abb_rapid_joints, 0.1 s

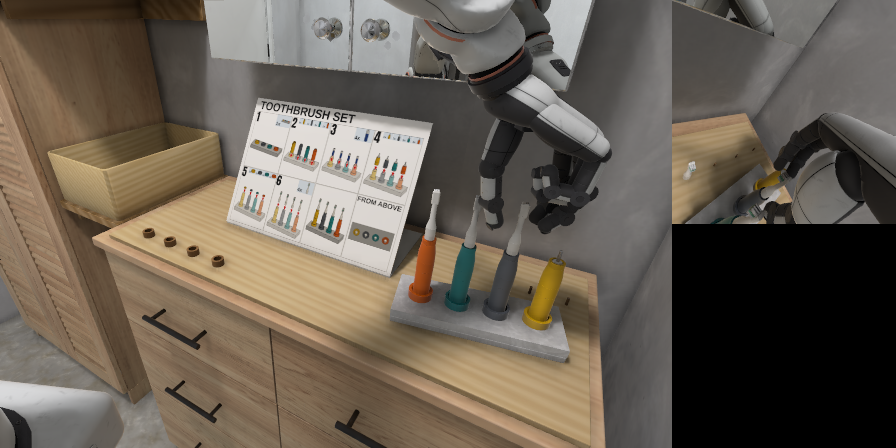R joints 57 21 88 -36 46 27, 409 -600 214, -1 0 -100, 15 -99 0, 45, tips 21 33 177, 34 100 178, 8 99 177, -14 57 94, -30 56 85. Torso joints 520. Camera -77 -392 455, 87 9 -49, 11 -99 2
MoveAbsJ [56.7,20.6,87.8,-35.7,46.1,26.5], vmax, fine, tool0;
g_MoveTo 44.7;
Set_thumb [20.9,33.5,176.7];
Set_index [33.9,99.6,178.4];
Set_middle [8.5,99.3,177.5];
Set_ring [-14.0,57.2,93.6];
Set_little [-30.3,55.6,84.5];
Set_torso [520.5];

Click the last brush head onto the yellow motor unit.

MoveAbsJ [56.7,19.7,84.8,-35.1,50.5,22.8], vmax, fine, tool0;
Set_thumb [21.1,33.2,176.7];
Set_index [34.0,99.5,178.4];
Set_middle [8.4,99.4,177.4];
Set_ring [-14.0,57.2,93.0];
Set_little [-30.0,55.1,83.9];
